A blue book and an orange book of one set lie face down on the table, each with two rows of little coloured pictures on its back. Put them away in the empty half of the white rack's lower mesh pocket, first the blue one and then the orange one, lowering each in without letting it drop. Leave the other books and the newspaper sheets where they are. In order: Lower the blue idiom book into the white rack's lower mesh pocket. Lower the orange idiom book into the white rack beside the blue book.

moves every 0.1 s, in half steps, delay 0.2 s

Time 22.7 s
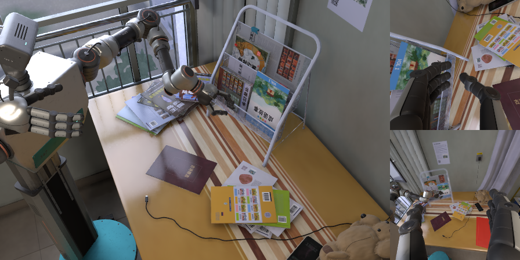C546 R416645414581533549551503414126t500425645i523574647m500574647r477574647e352694341 L519773539574566487439558446016t500518645i523484646m500484646r477484647e437716622

L461550417518512504500
L462548415517512502500
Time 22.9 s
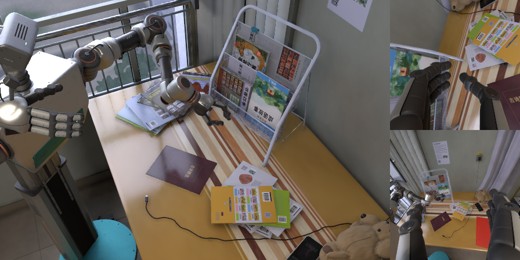C546 R416645414581533549551503414126t500425645i523574647m500574647r477574647e352694341 L515779530573567488436561453016t500518645i523484646m500484646r477484647e444721617

L461552417517512502500
L462552418518512504500
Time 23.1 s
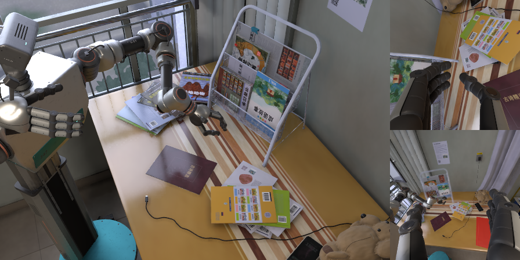C546 R416645415581533549551503414126t500425645i523574647m500574647r477574647e352694341 L510785521572569489434563460016t500518645i523484646m500484646r477484647e451725610

L462550418518512504500e548542415
L461550417517514502500e542538411
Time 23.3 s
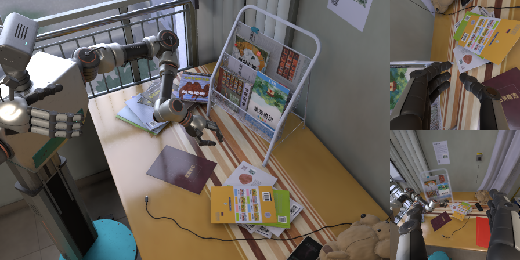C546 R416645414581533549551503414126t500425645i523574647m500574647r477574647e352694341 L506791511571570491432565468016t500518645i523484646m500484646r477484647e457731602

L463552420517512502500
L465556426515512503500
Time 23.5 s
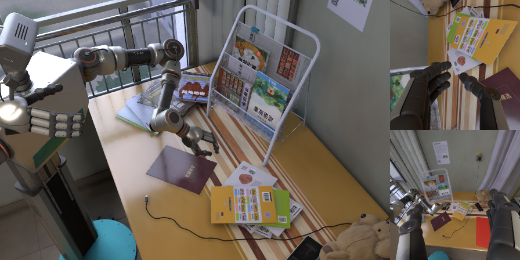C546 R416645415581533549551503414126t500425645i523574647m500574647r477574647e352694341 L502796502570571492429566476016t500518645i523484646m500484646r477484647e462736592

L469562438514510502500
L475568448511508501500e507538431
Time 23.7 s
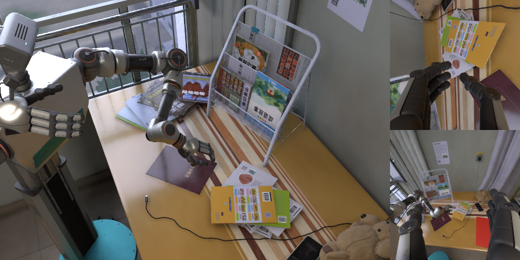C546 R416645414581533549551503414126t500425645i523574647m500574647r477574647e352694341 L498802493569572494428567483016t500518645i523484646m500484646r477484647e466740582

L478572456510508503500e502536440
L479574460510508503500e497538444
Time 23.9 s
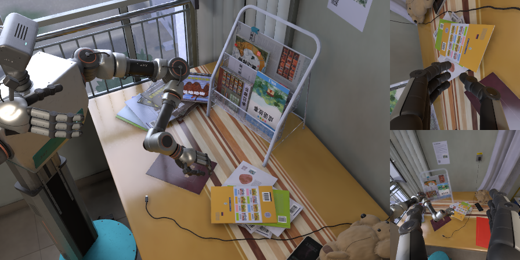C546 R416645414581533549551503414126t500425645i523574647m500574647r477574647e352694341 L494810487568573495427568489016t500518645i523484646m500484646r477484647e467746573

L481574462508508501500e493538445
L482572464508506501500e489536447
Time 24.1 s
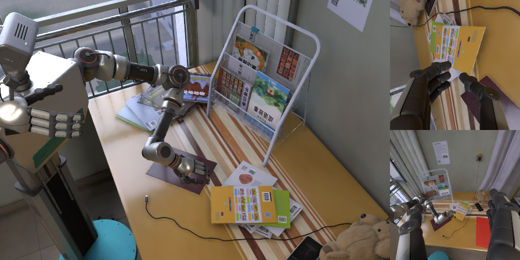C546 R416645414581533549551503414126t500425645i523574647m500574647r477574647e352694341 L492818482568574496426567494016t500518645i523484646m500484646r477484647e467750566

L484558469507506502500e491530456
L488542479506504501500e492522471
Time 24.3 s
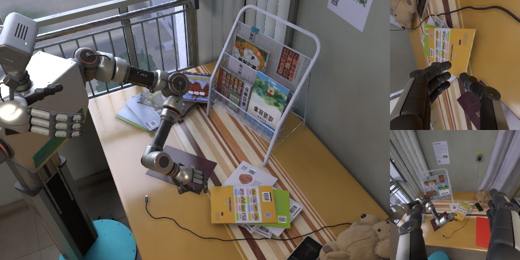C546 R416645414581533549551503414126t500425645i523574647m500574647r477574647e352694341 L490826478567574497426567498016t500518645i523484646m500484646r477484647e467754560

L494520489
hold
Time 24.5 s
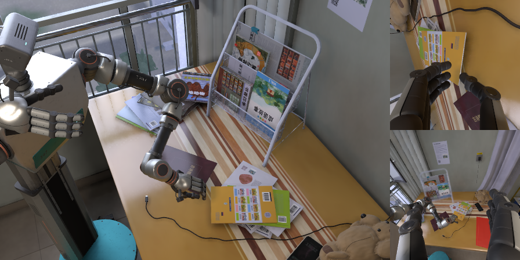C546 R416645414581533549551503414126t500425645i523574647m500574647r477574647e352694341 L488832475567574498426567502016t500518645i523484646m500484646r477484647e466758555

L500500500
hold
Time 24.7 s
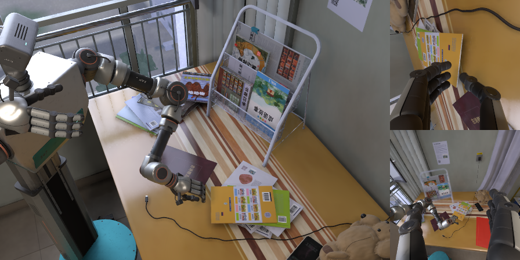C546 R416645414581533549551503414126t500425645i523574647m500574647r477574647e352694341 L488834474567574498426567502016t500518645i523484646m500484646r477484647e465759552

L501502502t500503500i500497500m500497500r500497500
L507516502501500494500t500505500i500495500m500495500r500495500
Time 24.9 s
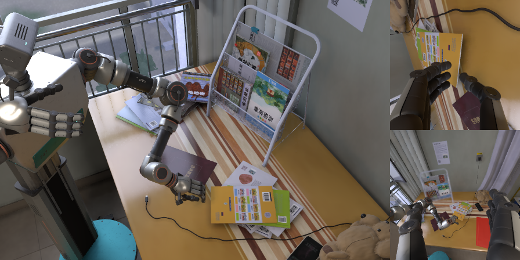C546 R416645415581533549551503414126t500425645i523574647m500574647r477574647e352694341 L488834474567574498426567502016t500518645i523484646m500484646r477484647e465759552

L514532505499500486500
L522550508498500478500
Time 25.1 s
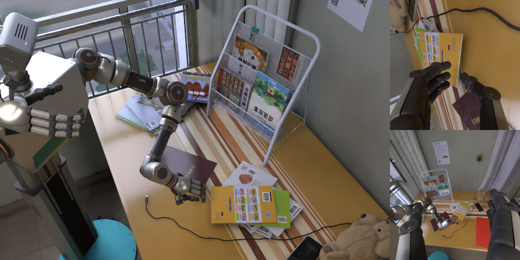C546 R416645414581533549551503414126t500425645i523574647m500574647r477574647e352694341 L488834474568574498426568502019t500519645i523483646m500483646r477483647e465759552

L529562511499500476500e480532480
L532556508500500480500
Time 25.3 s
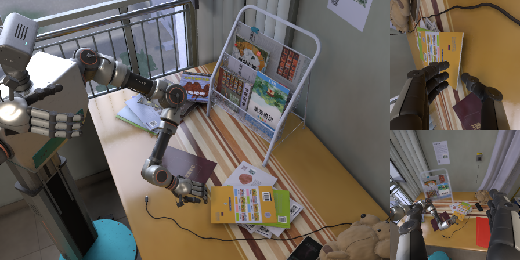C546 R416645414581533549551503414126t500425645i523574647m500574647r477574647e352694341 L490839475572569498431572502024t500522645i523480646m500480646r477480647e463762552

L534544504500500487500
L534528501499500493500
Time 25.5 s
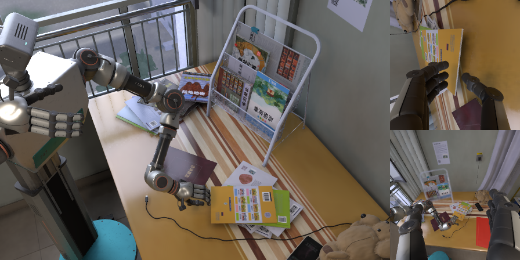C546 R416645415581533549551503414126t500425645i523574647m500574647r477574647e352694341 L494846476578562498438578502026t500523645i523479647m500479646r477479647e461765549

L531514501
L530506499
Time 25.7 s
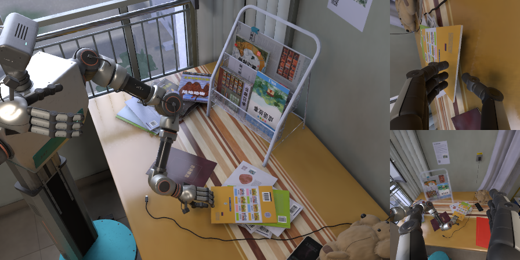C546 R416645414581533549551503414126t500425645i523574647m500574647r477574647e352694341 L498850476581559498441581502026t500523645i523479647m500479646r477479647e459768547

L527502499
L522500498
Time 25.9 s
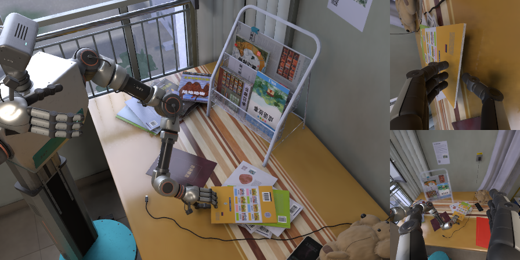C546 R416645414581533549551503414126t500425645i523574647m500574647r477574647e352694341 L501851476581558498442581502026t500523645i523479647m500479646r477479647e459768546

L516498501e506490498
L508500501
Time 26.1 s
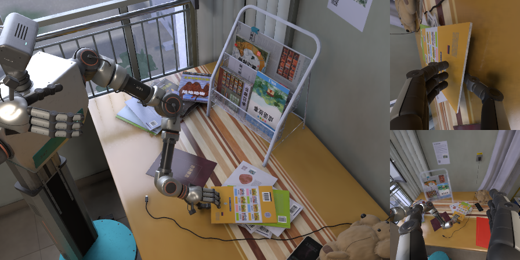C546 R416645415581533549551503414126t500425645i523574647m500574647r477574647e352694341 L504851476581559498441581502026t500523645i523479647m500479646r477479647e459768546

L503500500
hold
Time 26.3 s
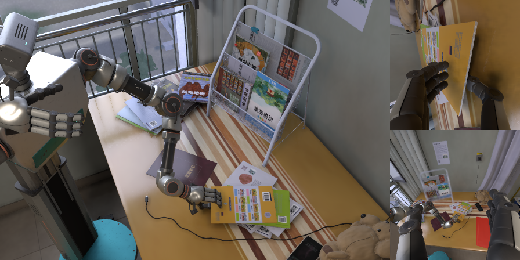C546 R416645414581533549551503414126t500425645i523574647m500574647r477574647e352694341 L506851476581559498441581502026t500523645i523479647m500479646r477479647e460767546

hold
L498498501500500497500t500498500i500503500m500502500r500504500
L497498500499502493500t500495500i500505500m500504500r500506500
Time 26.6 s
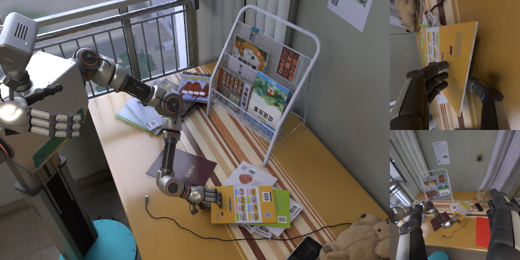C546 R416645414581533549551503414126t500425645i523574647m500574647r477574647e352694341 L506851476581559498441581502026t500523645i523479647m500479646r477479647e460767546

L497496500498502491500m500504500
L497496500499500493500t500495500i500505500m500504500r500506500
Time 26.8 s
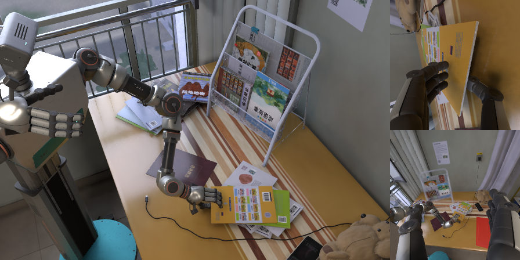C546 R416645414581533549551503414126t500425645i523574647m500574647r477574647e352694341 L506851476581558498442581502025t500523645i523479647m500479646r477480647e460767546

L497496500501500492500t500501500i500505500m500504500r500506500
L497496500501500492500i500505500m500504500r500506500
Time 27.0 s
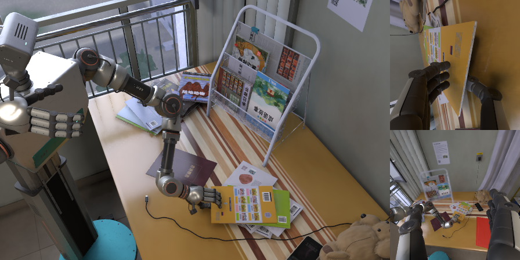C546 R416645414581533549551503414126t500425645i523574647m500574647r477574647e352694341 L505850476583555497445583502020t500520645i523483647m500482646r477484647e459768546

L497494500499500493500i500505500m500505500r500506499
L497494500498500491500i500505500m500505500r500506499
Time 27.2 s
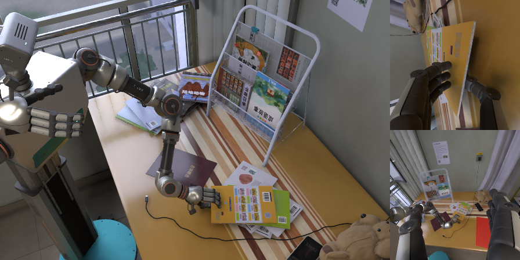C546 R416645414581533549551503414126t500425645i523574647m500574647r477574647e352694341 L505850476585553497447585502016t500518645i523485647m500484646r477487647e459768545

L498494501500500490500i500505500m500505500r500506500
L497494500499500493500i500505500m500505500
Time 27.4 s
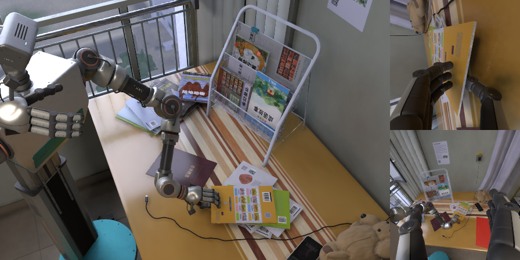C546 R416645414581533549551503414126t500425645i523574647m500574647r477574647e352694341 L505849476586550497450586502016t500520645i523488647m500487646r477490647e458769545

Li500505500m500505500
L500498500500500497500m500505500
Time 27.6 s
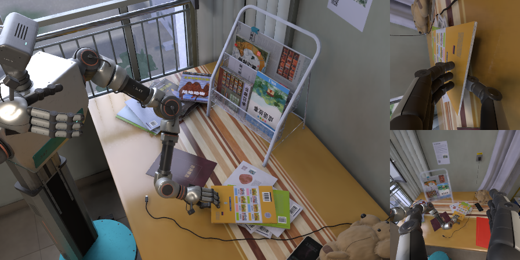C546 R416645414581533549551503414126t500425645i523574647m500574647r477574647e352694341 L505848476588547497453588502014t500521645i523491647m500490646r477494646e458770545

Lt500496499i500501499m500501499r500502499
L500500500t500484494i500506496m500505497r500508496
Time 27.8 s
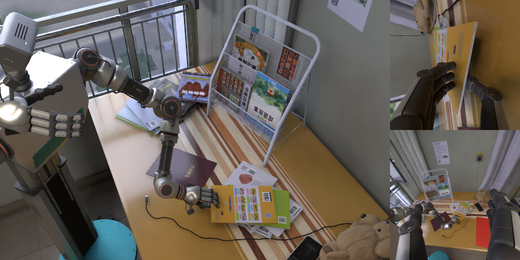C546 R416645414581533549551503414126t500425645i523574647m500574647r477574647e352694341 L505848476589546497454589501011t500521645i523494647m500492647r477496647e457770545

L500498500t500473488i500512494m500510494r500514493
L500490500t500471484i500513493m500513493r500517491
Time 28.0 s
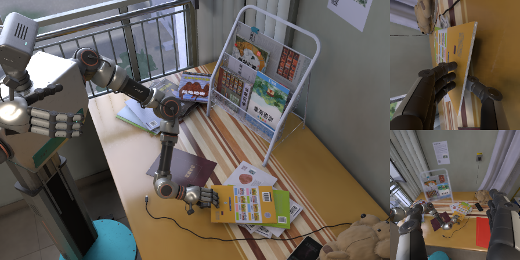C546 R416645414581533549551503414126t500425645i523574647m500574647r477574647e352694341 L505848476589545497455589501009t500521645i523495647m500495646r477496647e457770544

L500476500t500473485m500511494
L504456499t500473485i500514493m500512494r500519490e520474512
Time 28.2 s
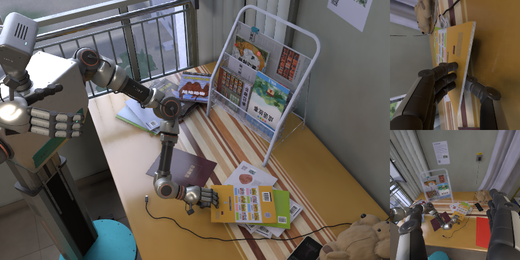C546 R416645414581533549551503414126t500425645i523574647m500574647r477574647e352694341 L505848476589545497455589502003t500517644i523497645m500497645r477497646e457770544

L510440500e528464516
L513428500e527462522
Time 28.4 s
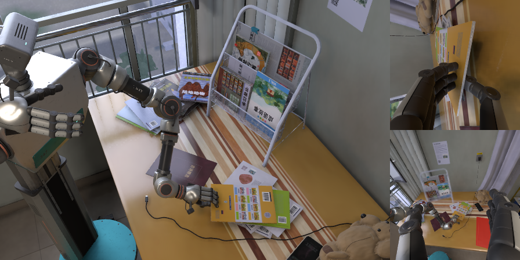C546 R416645414581533549551503414126t500425645i523574647m500574647r477574647e352694341 L505845476589545497455589502001t500516643i523498645m500497644r477497646e458769545

L517422499e526460523
L524416499e526456523
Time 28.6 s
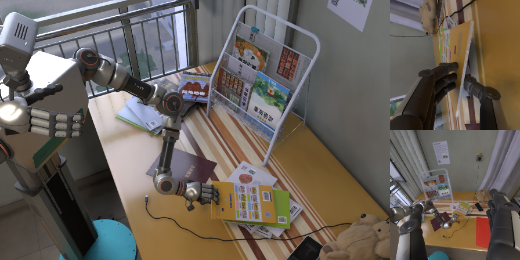C546 R416645414581533549551503414126t500425645i523574647m500574647r477574647e352694341 L506839476589545497455589502000t500516643i523498645m500497644r477497646e461765547

L533412500e526454523
L540410499500498503500t500476488i500515492e524450522
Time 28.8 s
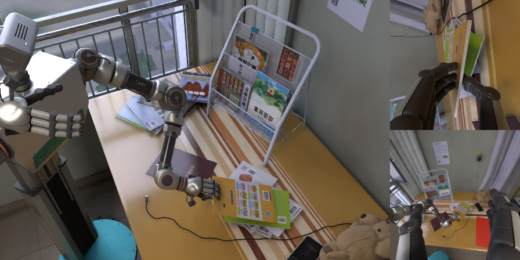C546 R416645414581533549551503414126t500425645i523574647m500574647r477574647e352694341 L507830476589545497455589502000t500515643i523498645m500497644r477497646e464761550

L547410499499498506500e523448520
L551412501501498507500e523444520
